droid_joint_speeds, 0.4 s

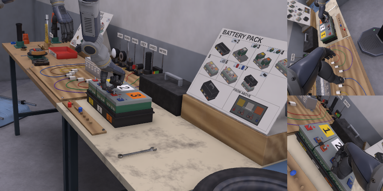R joints 38 93 -146 97 4 -24 114, 481 -185 104, 1 1 -100, 94 35 1, 0, tips 17 35 105, 19 56 108, 7 45 62, -10 43 56, -22 42 51. L joints 68 67 -79 99 85 -89 -47, 420 270 251, -7 25 -97, -25 93 26, 85, tips 15 3 124, 21 -97 125, 4 -97 125, -12 -98 122, -27 -94 107. Torso joints 684. Base. Camera -91 -1344 534, 50 80 -32, 86 -51 6

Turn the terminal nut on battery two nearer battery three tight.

[0.10, -0.69, 0.79, 0.06, 0.86, -1.71, -0.05, 1.00, 0.000, 0.000, 0.000, 0.000, 0.000, 0.000, 0.000, 0.000, 0.000, 0.000, 0.000, 0.000, 0.000, 0.000, 0.000, 0.00, 0.00, 0.00, -0.01, 0.00, 0.00, -0.01, 0.11, 0.000, 0.000, 0.000, 0.000, 0.000, 0.000, 0.000, 0.000, 0.000, 0.000, 0.000, 0.000, 0.000, 0.000, 0.000, 0.001, 0.000, 0.000, 0.000]
